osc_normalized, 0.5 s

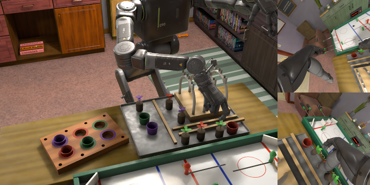R 642 -150 124, -1 0 -100, 97 24 -1, 59, tips 15 10 125, 24 83 125, 7 84 126, -10 40 66, -22 39 60. L 599 81 426, 0 0 -100, -100 0 0, 96, tips 15 12 123, 21 -106 124, 4 -106 125, -13 -107 122, -28 -104 102. Base. Camera 1406 -931 979, -71 40 -58, 50 87 -2

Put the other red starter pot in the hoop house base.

[0.191, 0.468, -0.188, -0.001, -0.003, 0.215, -0.23, 0.000, 0.000, 0.000, 0.000, 0.000, 0.000, 0.000, 0.000, 0.000, 0.000, 0.000, 0.000, 0.000, 0.000, 0.000, 0.002, 0.009, -0.001, 0.000, 0.000, 0.000, -1.00, 0.000, 0.000, 0.000, 0.000, 0.000, 0.000, 0.000, 0.000, 0.000, 0.000, 0.000, 0.000, 0.000, 0.000, 0.000, 0.000, 0.000, 0.000]
